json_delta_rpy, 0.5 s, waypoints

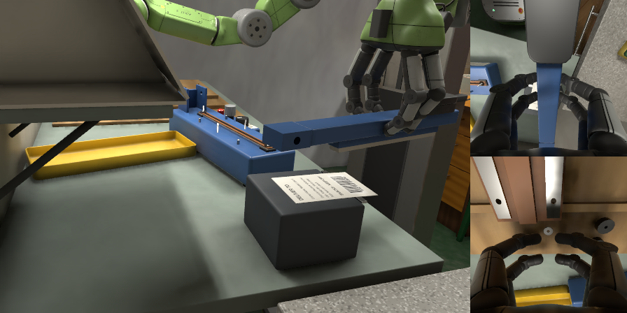R 588 -260 22, 4 17 -98, -98 22 0, 18, tips 18 -17 130, 18 17 130, -18 17 130, -18 -17 130. L 483 395 160, 0 0 -100, 1 100 0, 29, tips 18 22 146, 18 -23 146, -18 -23 146, -18 22 146. Base. Camera 926 731 292, -50 -79 -35, -85 52 5

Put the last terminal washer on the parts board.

{"right": {"position": {"x": -25.0, "y": 93.9, "z": 106.7}, "rotation": {"roll": -2.0, "pitch": 0.7, "yaw": 4.8}, "thumb": {"thumb_x": 0.0, "thumb_y": 0.7, "thumb_z": 0.8}, "index": {"index_x": 0.0, "index_y": 0.6, "index_z": 0.8}, "middle": {"middle_x": 0.0, "middle_y": 0.1, "middle_z": 0.8}, "ring": {"ring_x": 0.0, "ring_y": -0.8, "ring_z": 0.6}}, "left": {"position": {"x": -0.5, "y": 0.1, "z": 1.3}, "grip": 0.11, "thumb": {"thumb_x": -0.1, "thumb_y": -33.1, "thumb_z": -17.0}, "index": {"index_x": 1.0, "index_y": 45.9, "index_z": -27.0}, "middle": {"middle_x": 1.0, "middle_y": 46.1, "middle_z": -28.0}, "ring": {"ring_x": 1.0, "ring_y": -45.9, "ring_z": -29.0}}, "base": {"forward": 0.1, "left": 0.0, "turn_left": 0.0}}
